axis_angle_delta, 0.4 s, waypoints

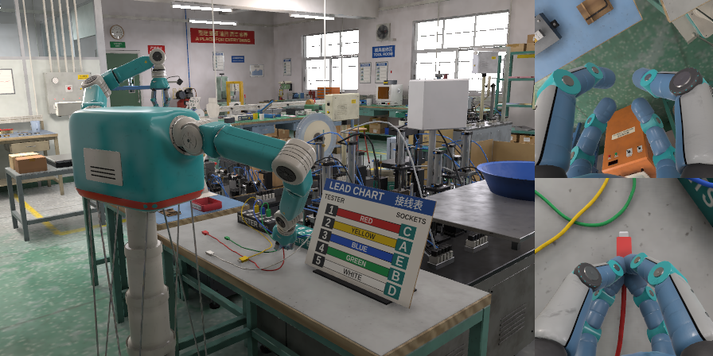R 318 -357 52, 51 49 -70, 15 -86 -49, 0, tips 0 -5 124, 7 0 125, 0 9 122, -8 0 122. L 426 356 511, 0 -1 -100, 1 -100 1, 24, tips 0 19 123, 19 0 123, 0 -19 123, -19 0 123. Base. Camera -963 -1273 628, 78 59 -21, 60 -80 -2

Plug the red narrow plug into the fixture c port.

right position: 1.4 0.4 1.2; rotation: -0.91 0.38 0.19 5.3; gripper: 0.0; thumb: 0.0 0.9 -0.5; index: -1.2 0.0 -0.7; middle: 0.0 -0.5 -0.3; ring: 0.6 0.0 -0.3
left position: 0.0 0.0 0.0; gripper: 2.4; thumb: 0.0 0.0 0.0; index: 0.0 0.0 0.0; middle: 0.0 0.0 0.0; ring: 0.0 0.0 0.0
base: 0.0 0.0 0.0
